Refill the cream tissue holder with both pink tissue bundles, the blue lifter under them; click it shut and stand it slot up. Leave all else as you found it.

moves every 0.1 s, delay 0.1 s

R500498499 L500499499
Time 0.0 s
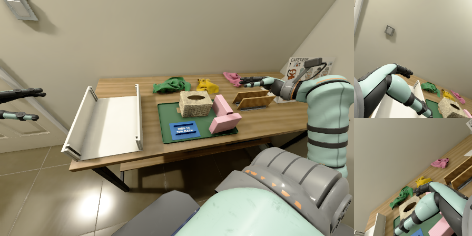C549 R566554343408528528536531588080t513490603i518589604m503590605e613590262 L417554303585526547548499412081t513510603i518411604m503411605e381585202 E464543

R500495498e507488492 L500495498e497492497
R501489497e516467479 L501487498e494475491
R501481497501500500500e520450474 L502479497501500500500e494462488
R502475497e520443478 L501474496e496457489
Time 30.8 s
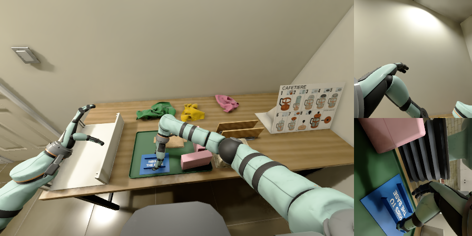C546 R472645314453588496508500400068t512499604i517580605m503580605e546593298 L430579319582525551523567429081t513529592i518393592m503392594e377594212 E496543

R497511499
hold
hold
hold
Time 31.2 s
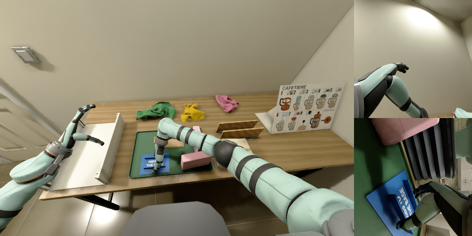C546 R471649314453588496508500400068t512499604i517580605m503580605e544594297 L430579319582525551523567429081t513529592i518393592m503392594e377594213 E496543

hold
Rt500504500i500498500m500497500 Lt500502498i500497498m500498498
Rt500506500i500496500m500494500
Rt500506500i500496500 Lt500502498m500498498
Rt500506500i500496500m500495500
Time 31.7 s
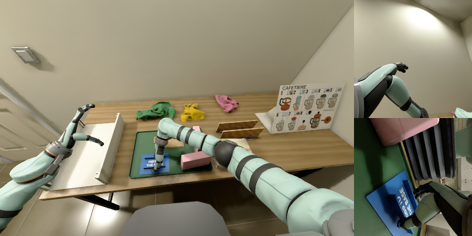C546 R471648314453588497508500400060t513504604i517577605m503575605e544594297 L430579319582525551523567429081t513530590i518391591m503390592e377594213 E496543

Rt500506500i500496500m500495500
Rt500505500i500496500m500495500
Rt500500501i500496500m500500501
Ri500496500m500501500
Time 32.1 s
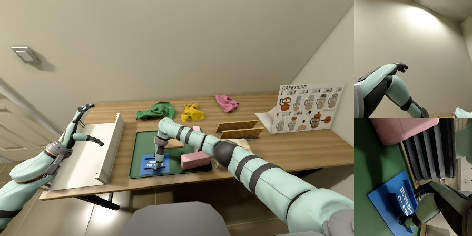C546 R471648314453588497508500400054t513506604i517573605m503573605e544594297 L430579319582525551523567429081t513531590i518390590m503390591e377594213 E496543

Rt500506500i500498500m500498500
Rt501513499i500496500m500496499
Rt501517498i500493500m500495500
Ri500492500 L503499500
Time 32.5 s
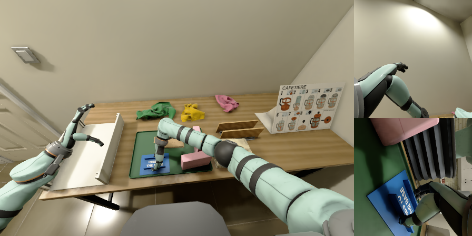C546 R471648314453588497508500400051t513508605i517572605m503573605e544594297 L430579319582525551523567429081t513531590i518390590m503390591e377594212 E496543

R501496499i500491500m500494500 L504499501
R501481499m500493499 L504499501
R501466500498502501500t500513499 L504499501
R500461503493509504500 L505499501
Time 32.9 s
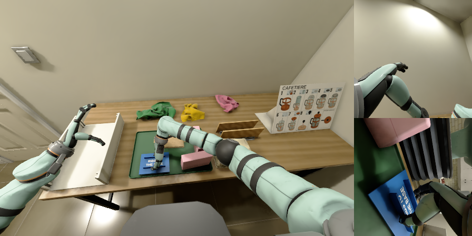C546 R471641314453588496506499400051t513509605i517572606m503573605e546592299 L432579320582525551523567429081t513531590i518390590m503390591e377594214 E496543

R498464506487517507500 L506500501
R497471508483520508500 L506500502
R497477509482521508500 L506500502
R496480509481520508500 L506500502
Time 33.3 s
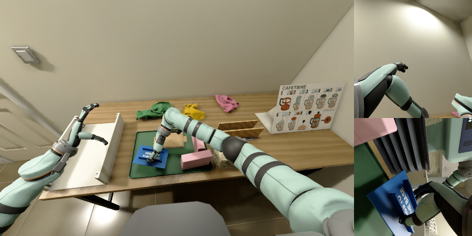C546 R469628317442581492480476405051t513508605i517572606m503572605e552593299 L433580321582525551523567429081t513531590i518390590m503390591e377595216 E496543

R497480508480519507500 L506500502
R497480508479518507500 L507500502
R497480508478517507500 L507500503
R497481508478516507500 L508500503
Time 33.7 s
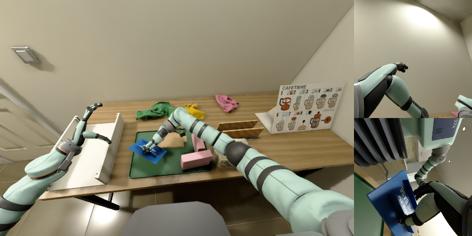C546 R467619321431571485460446426051t513508605i517572606m503572605e555597296 L436581323582525551523567429081t513531590i518390590m503390591e378596218 E496543

R496481508478516507500e505508493 L508500503
R496480508477516506500 L508500503
R497480508477515506500 L507501503
R497481507477515506500 L507501503
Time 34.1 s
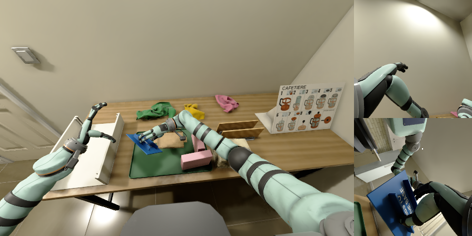C546 R464611325421558481453421460051t513508605i517572606m503572605e558601292 L439582324582525551523567429081t513531590i518390590m503390591e378598221 E496543

R497481507477514506500 L507500502
R497481508477514507500 L507499502
R496480507476514506500 L506500502
R496480507475513506500 L505500502
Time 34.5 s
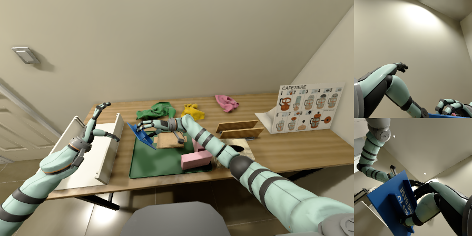C546 R462603329412543481456410501051t513508605i517572606m503572605e559607286 L441582326582525551523567429081t513531590i518390590m503390591e379599223 E496543

R497481508475512506500e503509490 L505499502
R497481508475511506500e504507492 L505500501
R497480507475510506500e503505493 L505500501
R496480507475510506500e502503495 L505499501
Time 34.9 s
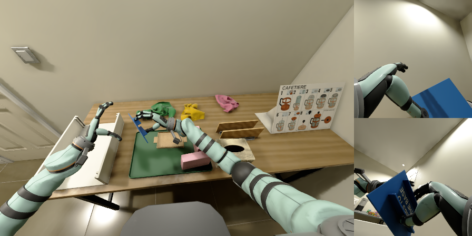C546 R460594333405527482468415542051t513508605i517572606m503572605e560610283 L443583327582525551523567429081t513531590i518390590m503390591e379599225 E496543

R496481507475509506500 L504499501
R497483506477507505500 L504499501
R498486504482505504500e500500501 L503499501
R499491502490503503500e498501499 L502499500
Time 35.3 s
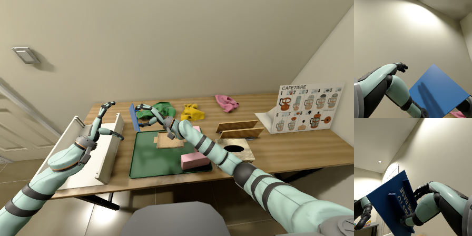C546 R458587336402514486480433571051t513508605i517572606m503572605e562610283 L444583328582525551523567429081t513531590i518390590m503390591e380600226 E496543

L502499499
hold
R502499499500500500500
hold
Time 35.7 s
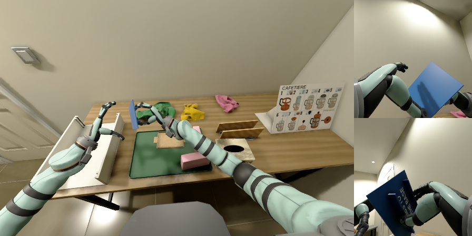C546 R458586337402513486481435573051t513508605i517572606m503572605e562610282 L445583328582525551523567429081t513531590i518390590m503390591e380600226 E496543

hold
hold
L509502504500501499500
L517505509500502498500
L522505512500501498500
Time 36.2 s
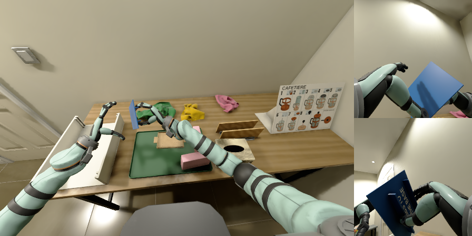C546 R458586337402513486481435573051t513508605i517572606m503572605e562610283 L447584329583524550523566429081t513531590i518390590m503390591e382602230 E496543

L523505512
R501498499 L520504510
L515502508
L509500504
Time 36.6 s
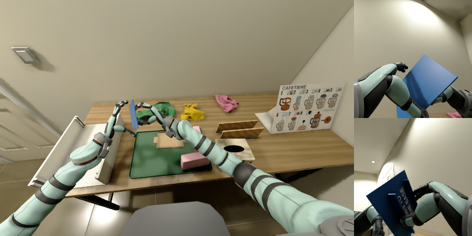C546 R458586337402513486481435573051t513508605i517572606m503572605e561610282 L456587334584523550524566429081t513531590i518390590m503390591e387606236 E496543

hold
hold
hold
L501499499t500496503i500506504m500505504
hold
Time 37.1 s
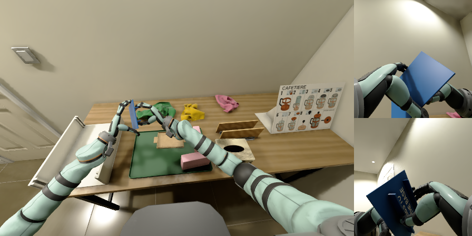C546 R458586337402513486481435573051t513508605i517572606m503572605e561610282 L457587335584523550524566429081t513531590i518391591m503390592e387607237 E496543

Lt500496503i500505504m500505504
Lt500497503i500499500m500505504
Rt502515498m501495499 Lt500501499i500499499m500505504
Lt500503497m500505504
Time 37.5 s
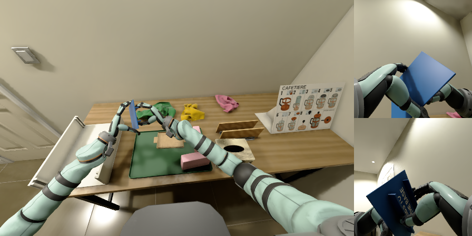C546 R458586337402513486481435573051t512508605i517572606m503572605e561610282 L457587335584523550524566429081t513526594i518393593m503396597e387607237 E496543

Lt500500499i500504502m500501500
Lt500494504i500507505m500503500
Lt500490507i500509505m500504500
Lt500490506i500509505m500505501
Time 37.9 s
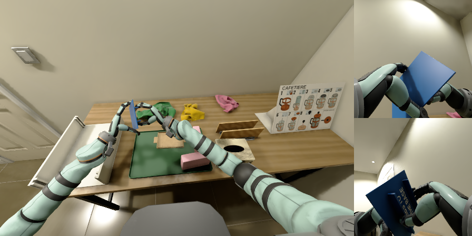C546 R458586337402513486481435573051t513508604i518571606m504572605e561610282 L457587335584523550524566429081t513526594i518396594m503398598e387607237 E496543

L501498499i499509505m500505502
L501498500i499509504m500506502
L501497501i499509504
L501497501i500509504
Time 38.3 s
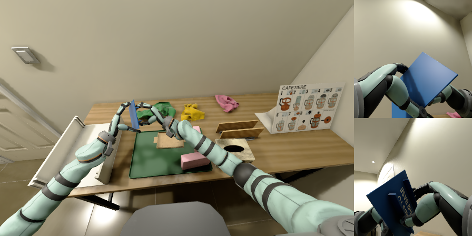C546 R458586337402513486481435573051t513507604i517571606m504572605e562610282 L457587336584523550524566429081t513520597i518399596m503401599e387606238 E496543

L501497501t499494503i500510505m500506503
hold
Lt499493503m500505502
Lt500492504i500509504m500505502
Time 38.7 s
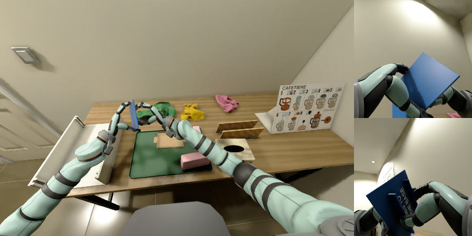C546 R458586337402513487481435574051t513508604i517571606m504572605e561610282 L456586336584523550524566429081t513520598i518401598m504404601e387606238 E496543

L502499499
Lt500493503
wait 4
Rt500508500i500496500m500498500
Rt500501500i500499500m500499500
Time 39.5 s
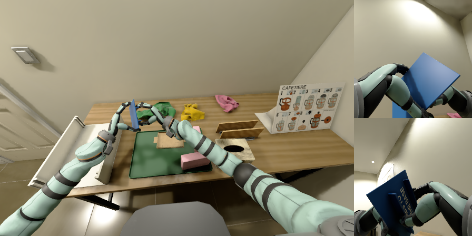C546 R458586337402513487482435574051t513508604i517571606m504572605e562610282 L456587336584523550524566429081t513518599i518401598m504404601e387606238 E496543

Rt500499500i500501500m500501500
Rt500499500i500502500m500502500 Lt499496502m500505502
Rt500499500i500503500m500503500
Rt500498500i500504500m500503500
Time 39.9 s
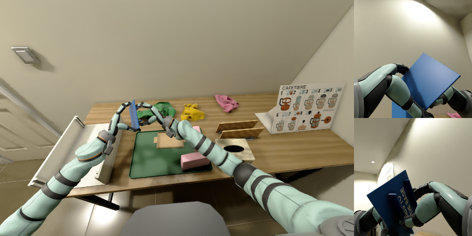C546 R458586337402513487482435574055t513505604i517572606m504573605e562610282 L456587336584523550524566429081t513518599i518402598m504405602e387606238 E496543

Rt500495500i501507500m500504500
Ri501508500
Rt500497500i502507499
Ri502505499
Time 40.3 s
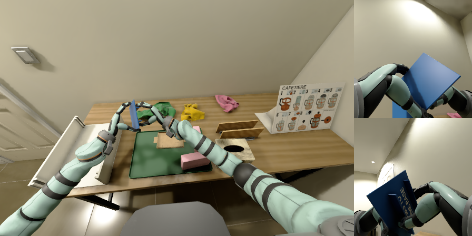C546 R458586337402513487482435574064t513501604i517579606m504577605e561610282 L456587336584523550524566429081t512519599i518402598m504405602e387606238 E496543

hold
R501498499t500501500
R502498499i501500500
hold
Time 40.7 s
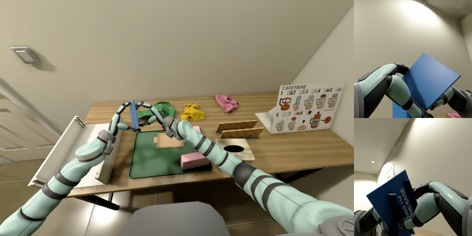C546 R458586337402513487482435574066t513501604i518582605m504577605e562610282 L457587336584523550524566429081t512519599i518402598m504405602e387606238 E496543

Ri501499500
Ri501498500
hold
R508498500t500496500i501502501m500504500
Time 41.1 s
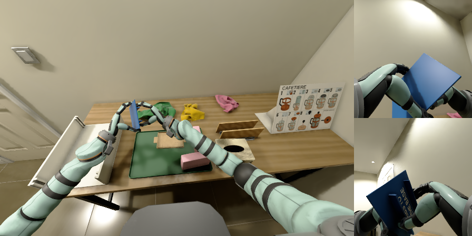C546 R458586337402513487481435574066t513501604i518581605m504577605e562610282 L457587336584523550524566429081t512519598i518402599m504405602e387606238 E496543

R524496502
R539497504502497497500i500501500e531495501 L499500497499500501500
R548505506505492490500i499498500 L494502493497499504500t501495502i499508503m500505501
R550513506508488483500 L498510495493499509500
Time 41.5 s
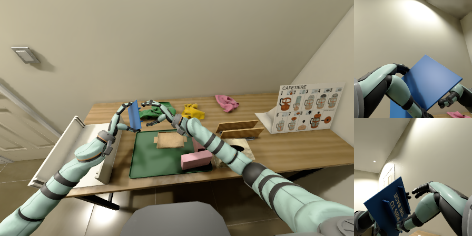C546 R473587338404520482473434570072t513497604i519582605m504581605e575606283 L455587335583526550523565428081t513519598i518403599m503405602e384604237 E496543

R545518505510485478500e535471515 L514524503488498515500e473461529
R540521505511483476500e525470516 L526535510485496520500e481458549
R539522506512483476500e521467518 L529539513483495522500
R539522505512483476500 L529539513482495522500
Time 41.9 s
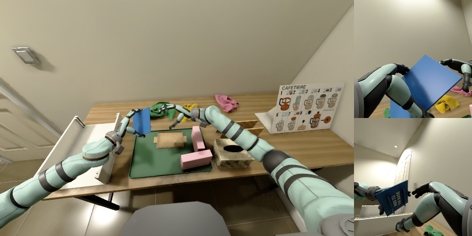C546 R492597340423554468437440549072t513497604i518582605m504581605e588593290 L464603339569556545511553416081t514519598i517403599m503405602e378589255 E496543

R539522503511483475500 L529539512482496522500
R539521503511483475500 L531538511482496522500
R539521503512483475500 L531538511483496522500
R538522502512483475500 L531539512483496522500e547501546
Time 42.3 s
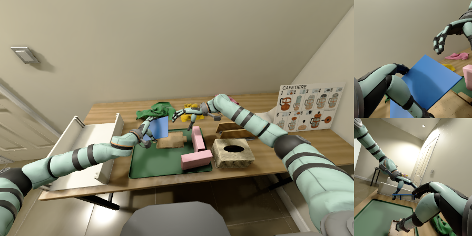C547 R509609341457583464410463522072t513497604i518582605m504581605e592581296 L476622344543585531503532405081t514519599i517403599m503405602e391587276 E496543

R537523502511483475500 L531539513482496522500t498495502e554500543
R534521502510484477500 L529536512484496521500e557501536
R528517501509487481500 L526532510486497518500
R520512500507491486500 L519522507490497512500
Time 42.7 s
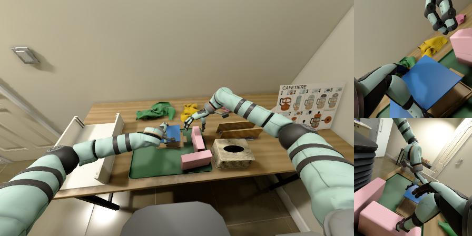C547 R525619342495596471400494497072t513497604i518582605m504581605e592573299 L488640348513599510502510400081t513519599i517403599m503405602e414587291 E496543

R509504499504495493500 L508509502495498506500
hold
L499498498
hold
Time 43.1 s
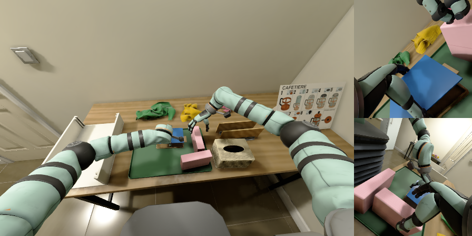C547 R528620342502597475400500492072t513497604i518582605m504581605e592572299 L490642349507600505503505400081t513519599i517403599m503405602e419588293 E496543

hold
hold
R498499499 L499498499
L498498499
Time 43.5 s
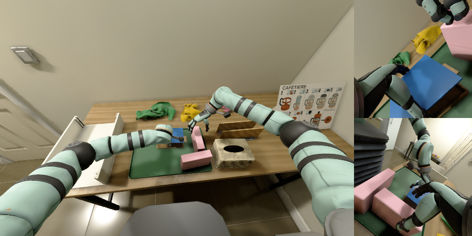C547 R528621342502597474400500492072t513497604i518582605m504581605e592572299 L490642349507600506503505400081t513519599i517403599m503405602e419588292 E496543

hold
hold
hold
R500510497t500503500i500498500m500497500 L499505500502501500500
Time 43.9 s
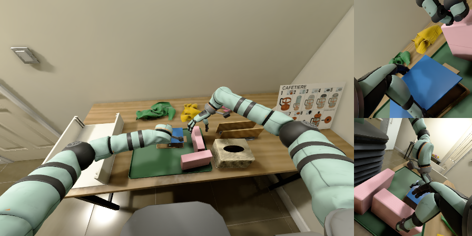C547 R528621342502597474400500492072t513497604i518582605m504581605e592572299 L490642349508600506503505400081t513519599i517403599m503405602e419588292 E496543

R500522496t500506500i500495500m500494500 L498511500
R499524496 L498512499502501500500
R499521497t500506500i500496500m500495500 L498510499
R499512497i500495500m500496500 L498505499
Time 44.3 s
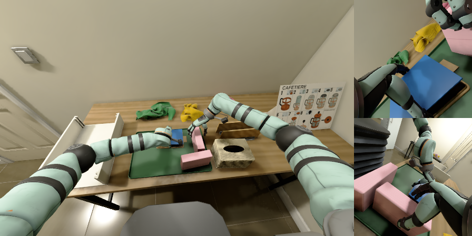C547 R528631341502597474400500492060t513503604i518577605m504575605e590578298 L489648350508599508502508400081t513519599i517403599m503405602e419590291 E496543

Ri500499500m500499500
Rt500508500i500496500m500497500
R500498499t500502500i500499500m500499500 L500499499
Rt500499500i500498500
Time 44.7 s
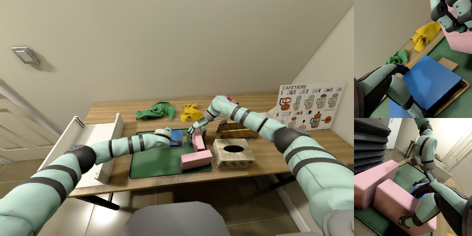C547 R528632341502597474400500492051t513509604i518573605m504572605e590578298 L489648350508599508502508400081t513519598i517403599m503405602e419591291 E496543

hold
Rt500498500
Rt500505500i500495500m500495500 Lt497497501i500504502m500503500
Rt500505500 Lt501500500i500500501m500500501
Rt500505500i500495500m500495500 Lt500501499i500499499m500499499
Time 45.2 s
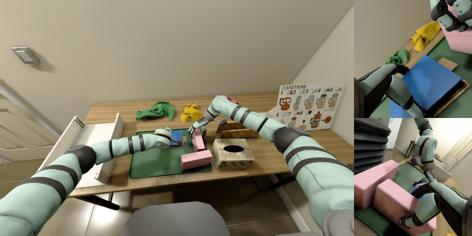C547 R528632341502597474400500492049t513508604i518570605m504570605e590578298 L489648350508599508502508400081t512519598i518402599m503405602e420591291 E496543

Rt500504500i500495500m500495500 Lt499502499i500499499m500499499
Rt500504500i500495500m500495500 Lt497503498i500499498m500499498
Rt500504500i500495500m500495500 Lt498503498i500498498m500498498
Rt500504500i500495500m500496500 Lt500508493i500491493m500489492
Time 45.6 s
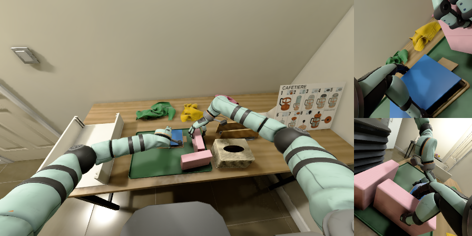C547 R528632341502597474400500492038t513513604i518564605m504564605e590578298 L489648350508599508502508400081t511522597i518400597m503403600e420591291 E496543

Rt500504500i500495500m500496500 Lt502506495i500493495m500490493
Rt499500500i500499500m499500500 Li500496498
Rt500505499i500497499m500499500
Rt501510498i500495498m500498499
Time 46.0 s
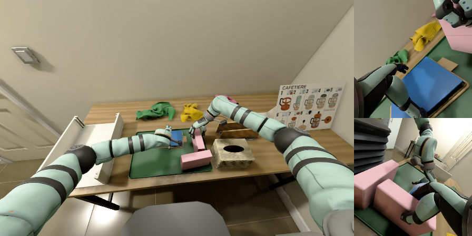C547 R528632341502597474400500492035t513514605i518561606m503562605e590578298 L489648350508599508502508400081t513529591i518393592m503393593e420591291 E496543

Rt501513498i500493498m500497499
Rt501511498i500493499m500496499 L499495499
Rt501511498i500492499m500495499 L499488498i500500499
R499490501t501511498i499491499 L499481498
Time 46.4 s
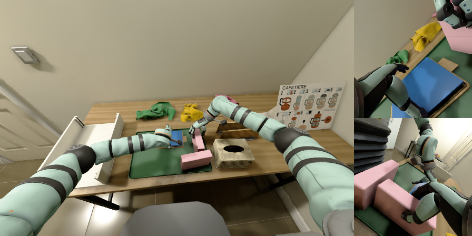C547 R528632341502597474400500492030t513517604i518560605m503561605e590578298 L489646349508599508502508400081t513528592i518393593m503392593e419590291 E496543

R498474504 L498476499500499500500e495489506
R494464508502503503500 L496473500498497498500e493487506
R487462512504507509500 L492470502496494494500e490488503
R481468510507511515500 L489468503496492492500e489489502
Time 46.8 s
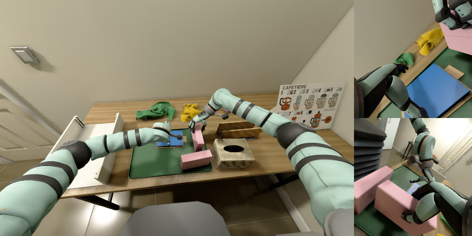C547 R525619345495597477400494497029t513517604i517559605m503560605e591574299 L487635350511599506507505400081t513528592i518393592m503392593e415585293 E496543

R478479505509515518500 L487469504495490491500e488489502
R478487501509516520500 L487470504494489490500e489489502
R477490499509516521500 L487469504494489490500
R477491499510517521500 L486469505495489490500
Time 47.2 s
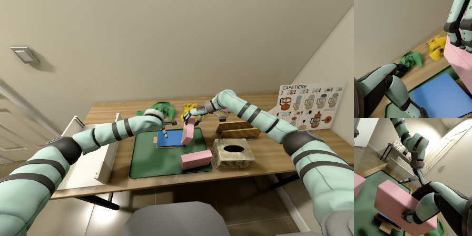C547 R514612348464593495408465516029t513517604i517559605m503559605e597581292 L482622352525597500523494403081t513528592i518393592m503392593e410580293 E496543

R476492499510517521500e502531477 L486470505495489490500
R476492499510517521500e497533477 L486470504494489490500
R476492499510517521500e490536476 L486470504494489491500
R475492498510516522500e483538475 L486470504494489491500
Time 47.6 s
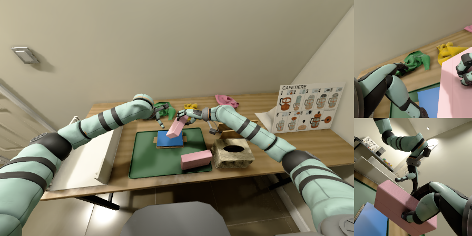C547 R503608349440577521429436530029t513517604i517559605m503559605e596595282 L477609354540592497537482409081t513528592i518393592m503392593e405575294 E496543

R475492498511516522500e475540474 L487470504495489490500
R475493498510517521500e464543471 L487472503495489491500
R474492498510517521500 L488474503495490492500
R475492499509516519500 L490478503496492493500
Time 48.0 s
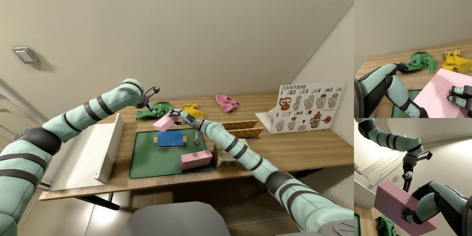C546 R492605350428550547461414532029t513517604i517559605m503559605e581614269 L471597357552585498548469418081t513528592i518393592m503392593e401569294 E496543

R479494499508514516500 L493483501497494494500
R486496499506510512500 L495488500498496496500
R494498499 L498493500
Rt500512498i500493498
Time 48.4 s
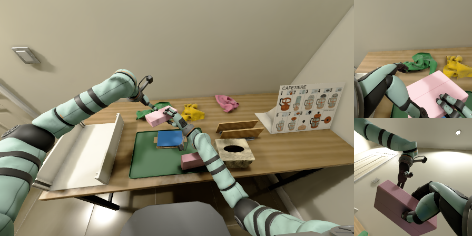C546 R486603351428533561481406529029t513517604i517559605m503559605e557623256 L470592358558582498551463422081t513528592i518393592m503392593e401566294 E496543

R501498499500501500500
L502499499
hold
hold
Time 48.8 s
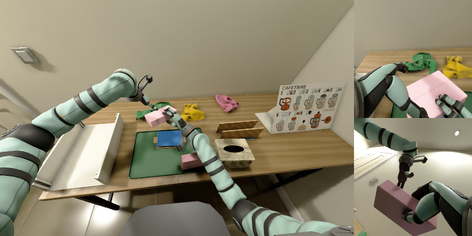C546 R486603351429533562481406529029t512517604i517559605m503559605e556623256 L470592358557582498551463422081t513528592i518393592m503392593e400566294 E496543

hold
hold
R502498499
hold
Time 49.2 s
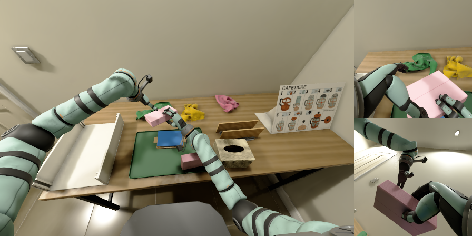C546 R486603351429533562481406529029t512517604i517559605m503559605e556623256 L470592358558582498551463422081t513528592i518393592m503392593e400566294 E496543

hold
hold
hold
Re512498508
Re522496514
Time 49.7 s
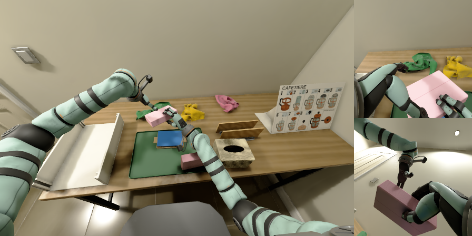C546 R486603351429533562481406529029t512517604i517559605m503559605e559623257 L470592358558582498551463422081t513528592i518393592m503392593e400566294 E496543

Re521495514
Re516495511
Re512495509
Re509496508
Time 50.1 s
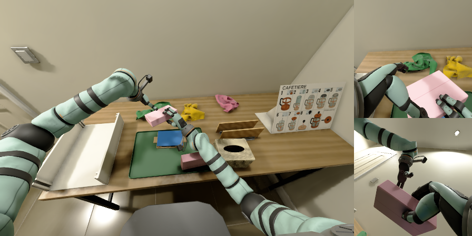C547 R486602351429533562481406529029t512517604i517559605m503559605e566621261 L470592357557582498551463422081t513528592i518393592m503392593e400566294 E496543

Re507496507
hold
Re503497504
hold
